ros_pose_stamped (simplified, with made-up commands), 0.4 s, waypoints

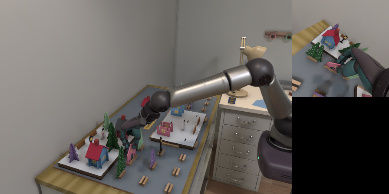R 643 344 86, 1 0 -100, 100 0 1, 12, tips 15 34 125, 24 62 125, 6 60 125, -10 40 66, -21 39 59. Base. Camera 282 1044 631, 36 -85 -39, -92 -39 0
pose: {position: {x: 0.6435, y: 0.3439, z: 0.0858}, orientation: {x: 0.707, y: 0.708, z: 0.002, w: 0.004}}
gripper: {position: 0.0122}
thumb: {thumb_x: 0.0150, thumb_y: 0.0339, thumb_z: 0.1248}
index: {index_x: 0.0238, index_y: 0.0616, index_z: 0.1253}
middle: {middle_x: 0.0060, middle_y: 0.0605, middle_z: 0.1253}
ring: {ring_x: -0.0096, ring_y: 0.0399, ring_z: 0.0658}
little: {little_x: -0.0210, little_y: 0.0393, little_z: 0.0593}
base: {forward: 0.0000, left: 0.0000, turn_left: 0.000}

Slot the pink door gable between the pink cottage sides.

pose: {position: {x: 0.6435, y: 0.3444, z: 0.0838}, orientation: {x: 0.706, y: 0.708, z: 0.003, w: 0.004}}
gripper: {position: 0.0000}
thumb: {thumb_x: 0.0151, thumb_y: 0.0434, thumb_z: 0.1249}
index: {index_x: 0.0239, index_y: 0.0534, index_z: 0.1254}
middle: {middle_x: 0.0060, middle_y: 0.0524, middle_z: 0.1254}
ring: {ring_x: -0.0097, ring_y: 0.0397, ring_z: 0.0662}
little: {little_x: -0.0207, little_y: 0.0393, little_z: 0.0590}
